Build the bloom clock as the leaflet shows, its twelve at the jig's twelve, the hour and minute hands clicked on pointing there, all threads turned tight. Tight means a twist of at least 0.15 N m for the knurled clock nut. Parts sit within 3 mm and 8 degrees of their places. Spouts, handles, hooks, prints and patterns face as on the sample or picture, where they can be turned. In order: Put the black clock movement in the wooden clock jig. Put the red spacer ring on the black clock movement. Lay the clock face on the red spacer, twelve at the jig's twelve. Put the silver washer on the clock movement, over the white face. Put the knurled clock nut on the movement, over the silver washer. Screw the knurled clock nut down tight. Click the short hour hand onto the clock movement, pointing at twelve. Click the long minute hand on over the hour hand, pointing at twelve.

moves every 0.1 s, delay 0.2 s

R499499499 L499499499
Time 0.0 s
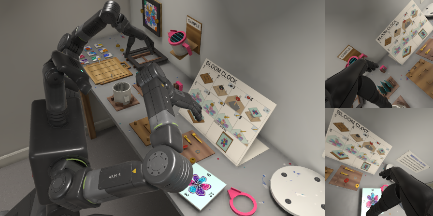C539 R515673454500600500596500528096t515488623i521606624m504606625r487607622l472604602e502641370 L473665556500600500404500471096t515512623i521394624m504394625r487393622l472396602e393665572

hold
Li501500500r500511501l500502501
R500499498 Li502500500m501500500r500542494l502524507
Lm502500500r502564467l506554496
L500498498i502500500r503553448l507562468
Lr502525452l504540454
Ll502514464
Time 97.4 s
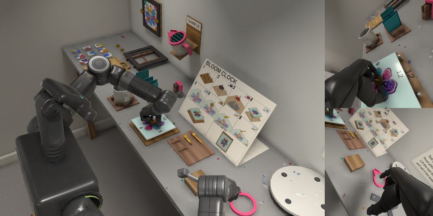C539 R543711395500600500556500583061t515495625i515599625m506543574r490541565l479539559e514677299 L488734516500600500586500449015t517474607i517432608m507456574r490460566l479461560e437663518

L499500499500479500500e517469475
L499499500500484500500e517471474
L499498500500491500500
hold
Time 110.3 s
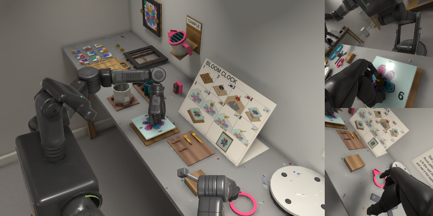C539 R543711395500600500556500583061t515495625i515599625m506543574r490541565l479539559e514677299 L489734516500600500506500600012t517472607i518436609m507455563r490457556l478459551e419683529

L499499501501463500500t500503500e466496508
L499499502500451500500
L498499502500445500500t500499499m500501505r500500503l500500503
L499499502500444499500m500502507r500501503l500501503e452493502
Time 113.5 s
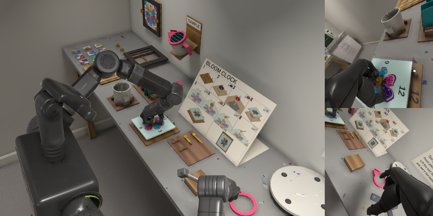C539 R543711395500600500556500583061t515495625i515599625m506543574r490541565l479539559e514677299 L488735516500600500597500477014t517474606i518433608m507457574r490460566l479461560e444651508

Li500505500
L498500501t500502500i500501500
Lt500497498i501505497m500500499r500500499l500500499
Lt501491496i502510495m500500497r500500497l500500497
L499499501500505500500t502485494i503513493l501500497
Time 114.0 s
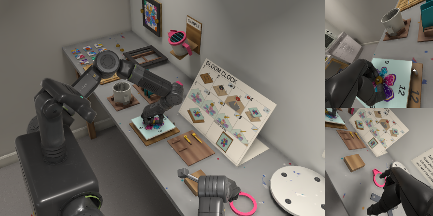C539 R543711395500600500556500583061t515495625i515599625m506543574r490541565l479539559e514677299 L488735516500600500597500477011t517472606i518436608m507457574r490460566l479461560e444651508

L498499501500517500500m500500497r500500497e495501505
L498500501500532500500t501485494i502514493m500500497r500500497l501499497e488501510
L497500503500546500500m500500497e480500515
L497500503500554500500m500500497r500500497e472502520
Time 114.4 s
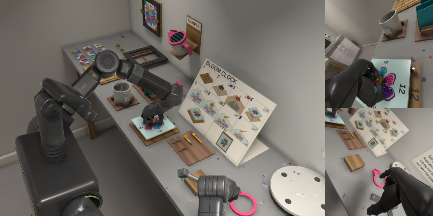C539 R543711395500600500556500583061t515495625i515599625m506543574r490541565l479539559e514676299 L488735516500600500593500462009t518471606i519437608m507456571r491460563l479461557e442651510

L498500502499556500500m500500497r500500497l500500498e466509525
L498500502499557500500e461517528
L499500502500558500500m500500497r499499498l500500498e454520529
L499500502500557499500
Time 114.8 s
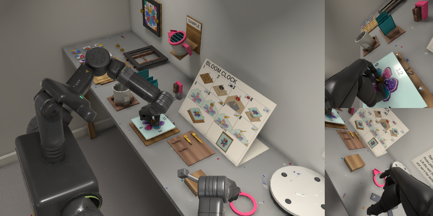C539 R543711395500600500556500583061t515495625i515599625m506543574r490541565l479539559e514677299 L487735517500600500542500409008t518470607i518437608m507456567r491460559l479460554e429654519

L499500502500557499500e445516521
L500500502500558500500t500486493m500499498r500499499l500499499e441522519
L500500501500559500500
L500500501500555500500
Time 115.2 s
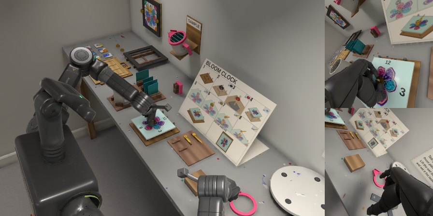C539 R543711395500600500556500583061t515495625i515599625m506543574r490541565l479539559e514677299 L488735517500600500463500407008t518470607i518437608m507456565r490460558l479460552e408662528

L500500500500550499500i503515492m500499499r500499499l500499499
L500500500499545500500e471508501
L499500500499541500500
L499500500499538500500r499499499
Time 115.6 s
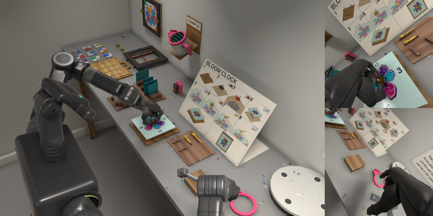C539 R543711395500600500556500583061t515495625i515599625m506543574r490541565l479539559e514676299 L488735518500600501409500458009t518470606i518437608m507455563r490459557l478459551e391668530

L499501499499536500500e495511502
L500501499499537500500e501519502
L499500499499538500500
L499500499499539500500e514521503
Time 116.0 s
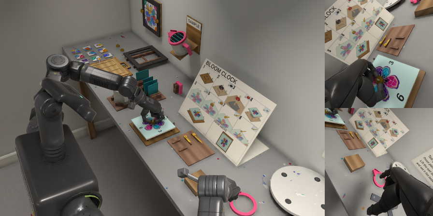C539 R543711395500600500556500583061t515495625i515599625m506543574r490541565l479539559e514677299 L489735518499600501401499511009t518470606i518437608m507455563r490458556l478458551e389672531

L499500499499545500500
L499501498499551500500
L499501498499556500500
L498501498499558501500
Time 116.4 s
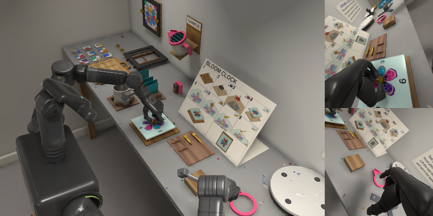C539 R543711395500600500556500583061t515495625i515599625m506543574r490541565l479539559e514677299 L489735518500600501424499565009t518470606i518437608m507455563r489458556l478458551e398679532

L498500498499552501500
L498500499499541501500
L497500499499527500500
L497500500500512500500
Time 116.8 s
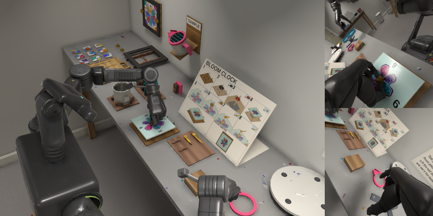C539 R543711395500600500556500583061t515495625i515599625m506543574r490541565l479539559e514677299 L489735517500600501488500599009t518470606i518437608m507455563r489458556l478458551e416682529

hold
L497500500500500501500
hold
Lt500490495i502511494
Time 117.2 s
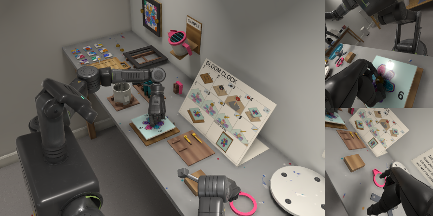C539 R543711395500600500556500583061t515495625i515599625m506543574r490541565l479539559e514677299 L489735517501600500506500600009t518470606i518437608m507455563r489458556l478458551e419682529

Lt500497499i501504499
Lt500501500i500499500
Lt500502500
L498500500500497500500t500503500i499498500
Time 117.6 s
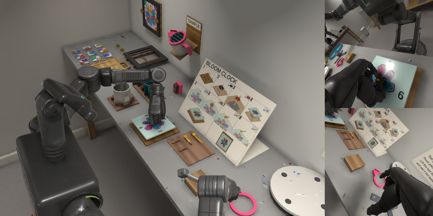C539 R543711395500600500556500583061t515495625i515599625m506543574r490541565l479539559e514677299 L489735517500600500506500600009t517470607i518437608m507455563r489458556l478458551e419682529

L499500500500486500500t500503501i499498500e488497503
L500499500500472500500t500504500i499497499
L499498501500458500500t500502500i500498500
L499499501500449499500i500498500m500500501r500500501l500500501e452497507
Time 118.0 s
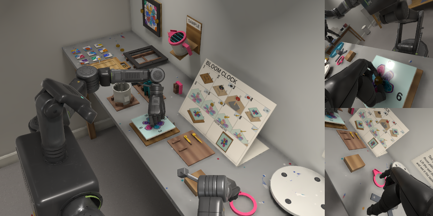C539 R543711395500600500556500583061t515495625i515599625m506543574r490541565l479539559e514677299 L489735517500600501493499600014t517473607i517434609m507455563r489458556l478458551e414681530

L499499502500444499500t500499500i500499500m500501505r500500503l500501504
L499498501500445499500m500502507r500501504l500501503e455490501
L499498500499451499500m500502507r500502507l501502505
L499498499500457499500m500500506r500500504l500500503
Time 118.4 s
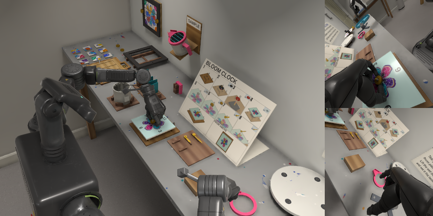C539 R543710395500600500556500583061t515495625i515599625m506543574r490541565l479539559e514676299 L489735518499600501429499570016t517474607i517432608m507455565r490458558l478459553e396679532

L498500500500460500500m500500505r500499504l500500503e482490499
L499499500500461500500i500501500r500500502l500500502
L499499500500461500500r500500502
L499498499500461500500e501502500
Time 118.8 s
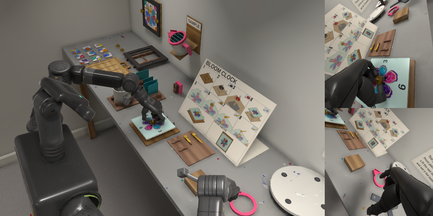C539 R543711395500600500556500583061t515495625i515599625m506543574r490541565l479539559e514678299 L488735518499600500401499517015t517474607i517432608m507456573r490458563l478460557e388675531

L498499500500458500500r500501501l501500501
L498499500500455499500
L499499500500451499500r500501501
L499499500500446500500l500501501e542492499
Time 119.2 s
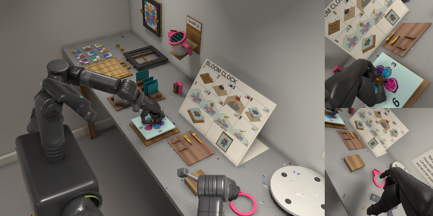C539 R543710395500600500556500583061t515495625i515599625m506543574r490541565l479539559e514677299 L488735518499600500408499461014t517474607i517433608m507457574r490459565l478460559e391676531

L500499499500443501500
L500499499501442501500
L499500498501442501500l501500500e557500489
L498499498500442501500e552489485
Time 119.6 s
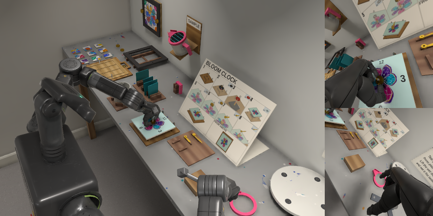C539 R543711395500600500556500583061t515495625i515599625m506543574r490541565l479539559e514676299 L487735517501600499460499408014t517474607i517433608m507457574r490460566l478461560e410674530

L498499498500442501500e549476480
L499498498500442501500e546467475
L499499498500442501500e539472475
L500497499500441501500e532483478
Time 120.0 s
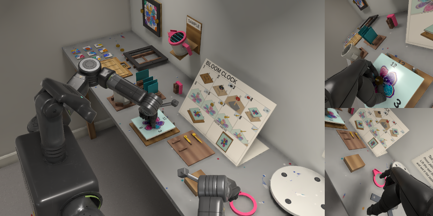C539 R543711395500600500556500583061t515495625i515599625m506543574r490541565l479539559e514677299 L487735517501600500540500408014t517474607i517433608m507457574r490460566l479461560e430666523

L500499499500450501500e524488482
L500500499499463500500e522473475
L499499500500474500500e521463469
L499496500500486499500i500499500
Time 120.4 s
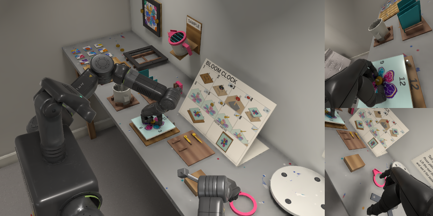C539 R543711395500600500556500583061t515495625i515599625m506543574r490541565l479539559e514677299 L488735516499600500592500460014t517474607i517433608m507457574r490460566l479461560e441658514

L499498500500495499500
Le502499498
hold
hold
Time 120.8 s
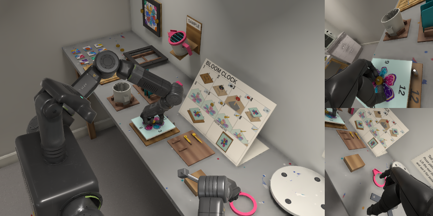C539 R543711395500600500556500583061t515495625i515599625m506543574r490541565l479539559e514677299 L488735516501600500597500477014t517474607i517432608m507457574r490460566l479461560e444651508

hold
hold
L499498499t500496500i500503500
L499498499t500495500i500505500
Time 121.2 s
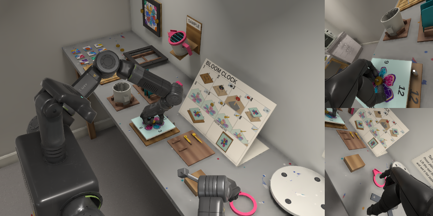C539 R543711395500600500556500583061t515495625i515599625m506543574r490541565l479539559e514677299 L488735516500600500597500477014t517474607i517432608m507457574r490460566l479461560e444651508

L499498499
Lt500502499i501505500
Lt500502499i500501500
L498499500500502500500t500496497i501505497m500500499r500500499l500500499
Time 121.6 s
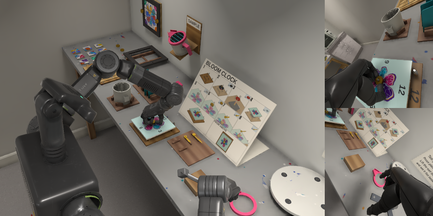C539 R543711395500600500556500583061t515495625i515599625m506543574r490541565l479539559e514677299 L488735516500600500597500477009t517471607i518436608m507457574r490460566l479461560e444651508

L498499501500512500500t501489496i502510495m500500497r500500497l500500497
L498499501500525500500t501486494i502513493l501500497e492499506
L498499501500540500500m500500497r500500497e484501513
L498500502499551500500t502485494i503514493m500500497r500500497l501499498e476505520
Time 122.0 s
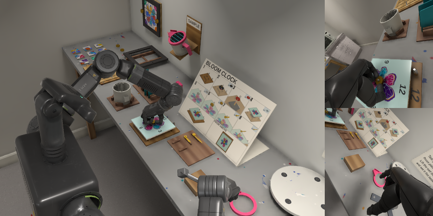C539 R543711395500600500556500583061t515495625i515599625m506543574r490541565l479539559e514677299 L488735516500600500594500466009t517471606i518438607m507457572r490460564l479461558e443650509

L498500502500556500500m500500497l501500498e469510525
L498500502500557500500i503515492m500500497r500500497l500500498e463516528
L499500502500558500500t501486493m500500497r500499497l500500498e458516527
L500500502500557500500e452517526
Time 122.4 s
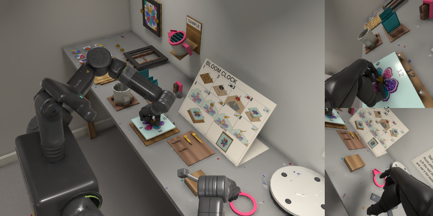C539 R543711395500600500556500583061t515495625i515599625m506543574r490541565l479539559e514677299 L487734516500600500548500412008t518470606i519437608m507456569r490460561l479460555e430654518

L500500501500557499500m500500497r500499497l500499498
L499500501500557499500e443521520
L500500501500558500500
L500500501500556500500m500499498r500499499l500499499
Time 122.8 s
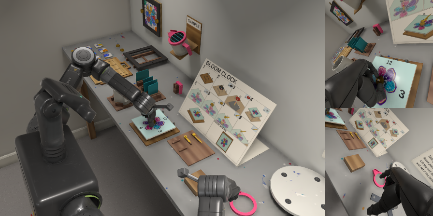C539 R543711395500600500556500583061t515495625i515599625m506543574r490541565l479539559e514676299 L488734517500600499469499405008t518470607i518437608m507456565r490459558l478460553e410661528

L500500500500551499500
L500500500500546499500
L500500499500542500500m500499499r500499499l500499499
L500500499500539500500e490502499
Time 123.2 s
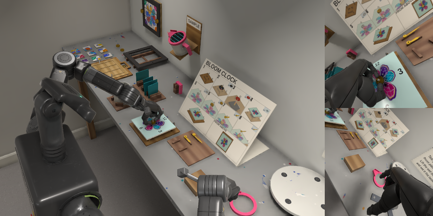C539 R543711395500600500556500583061t515495625i515599625m506543574r490541565l479539559e514677299 L488735517500600500412500453008t518470606i518437608m507456563r490458557l478459552e392667530

L500500499499537500500
L499500499499535500500e500513503
Re499499500 L499500499499536500500e504521504
L499500498499538500500e510522503
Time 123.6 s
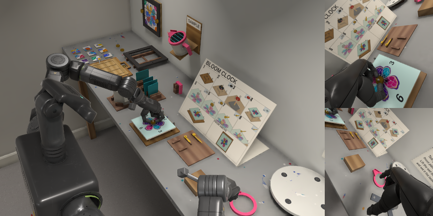C539 R543711395500600500556500583061t515495625i515599625m506543574r490541565l479539559e514677299 L489735518499600501400499506009t518470607i518437608m507455562r490458556l478458551e389670531

Re500500500 L499500498500540500500e517524503
L499500498500547500500
L499501498499554500500
L498500497499557501500
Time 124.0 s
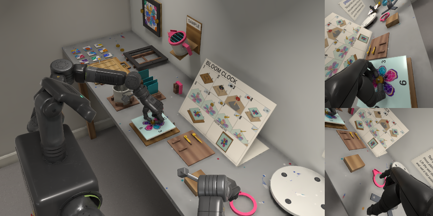C539 R543711395500600500556500583061t515495625i515599625m506543574r490541565l479539559e514677299 L489735517500600501418499557009t518470607i518437608m507455562r490458556l478458551e396679532

L498500497499555501500
L497500497499547501500e547502492
L497500498499535501500
L497500498500520501500
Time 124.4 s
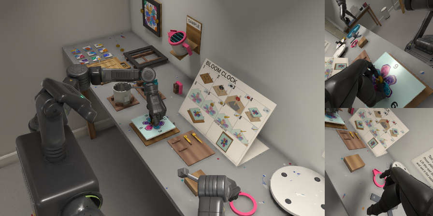C539 R543711395500600500556500583061t515495625i515599625m506543574r490541565l479539559e514677299 L489735517501600500481500598009t517470607i518437608m507455562r490458556l478458551e415682530

L497500499
hold
hold
Lt501490495i502511494
